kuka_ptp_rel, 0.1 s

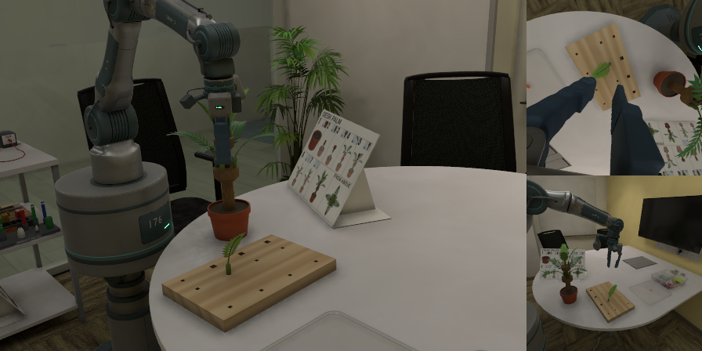R joints 23 27 84 2 73 -55, 558 -215 324, -5 5 -100, -52 85 7, 30. Torso joints 145. Base. Camera 1189 -1202 652, -45 84 -31, 89 46 -5

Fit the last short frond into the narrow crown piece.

PTP_REL {A1 0.46, A2 5.28, A3 -6.17, A4 0.11, A5 4.04, A6 -6.34}
